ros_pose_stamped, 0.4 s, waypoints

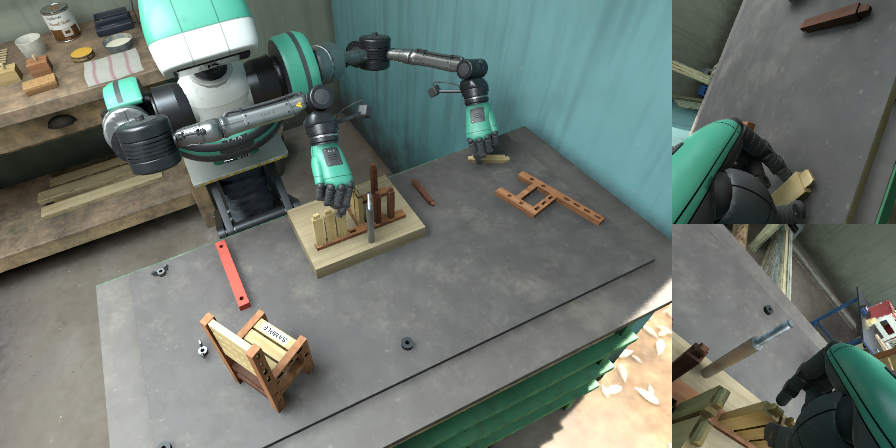R 478 134 148, 5 -20 -98, 100 -2 6, 9, tips 15 31 125, 15 64 126, 7 45 65, -10 42 58, -22 41 52. L 373 581 28, 14 22 -97, -85 53 0, 10, tips 15 -28 125, 15 -64 127, 7 -43 74, -10 -40 66, -21 -39 60. Base. Camera 1126 -80 843, -64 21 -74, 40 91 -9
right_pose: {position: {x: 0.4784, y: 0.1339, z: 0.1485}, orientation: {x: 0.712, y: 0.694, z: -0.051, w: 0.091}}
right_gripper: {position: 0.0087}
right_thumb: {thumb_x: 0.0147, thumb_y: 0.0306, thumb_z: 0.1247}
right_index: {index_x: 0.0151, index_y: 0.0639, index_z: 0.1258}
right_middle: {middle_x: 0.0069, middle_y: 0.0446, middle_z: 0.0647}
right_ring: {ring_x: -0.0097, ring_y: 0.0417, ring_z: 0.0578}
right_little: {little_x: -0.0221, little_y: 0.0408, little_z: 0.0517}
left_pose: {position: {x: 0.3726, y: 0.5813, z: 0.0281}, orientation: {x: -0.480, y: 0.868, z: 0.064, w: 0.114}}
left_gripper: {position: 0.0103}
left_thumb: {thumb_x: 0.0155, thumb_y: -0.0285, thumb_z: 0.1247}
left_index: {index_x: 0.0150, index_y: -0.0643, index_z: 0.1265}
left_middle: {middle_x: 0.0066, middle_y: -0.0432, middle_z: 0.0743}
left_ring: {ring_x: -0.0100, ring_y: -0.0404, ring_z: 0.0660}
left_little: {little_x: -0.0210, little_y: -0.0393, little_z: 0.0599}
base: {forward: 0.0000, left: 0.0000, turn_left: 0.000}

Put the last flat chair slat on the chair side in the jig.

right_pose: {position: {x: 0.4938, y: 0.1283, z: 0.2103}, orientation: {x: 0.787, y: 0.607, z: -0.086, w: -0.071}}
right_gripper: {position: 0.0152}
right_thumb: {thumb_x: 0.0147, thumb_y: 0.0256, thumb_z: 0.1247}
right_index: {index_x: 0.0152, index_y: 0.0681, index_z: 0.1258}
right_middle: {middle_x: 0.0067, middle_y: 0.0437, middle_z: 0.0729}
right_ring: {ring_x: -0.0097, ring_y: 0.0403, ring_z: 0.0657}
right_little: {little_x: -0.0217, little_y: 0.0399, little_z: 0.0575}
left_pose: {position: {x: 0.3716, y: 0.5822, z: 0.0256}, orientation: {x: -0.480, y: 0.867, z: 0.066, w: 0.112}}
left_gripper: {position: 0.0000}
left_thumb: {thumb_x: 0.0162, thumb_y: -0.0421, thumb_z: 0.1211}
left_index: {index_x: 0.0179, index_y: -0.0462, index_z: 0.1212}
left_middle: {middle_x: 0.0066, middle_y: -0.0433, middle_z: 0.0713}
left_ring: {ring_x: -0.0100, ring_y: -0.0404, ring_z: 0.0631}
left_little: {little_x: -0.0210, little_y: -0.0393, little_z: 0.0569}
base: {forward: -0.0001, left: 0.0004, turn_left: 0.000}
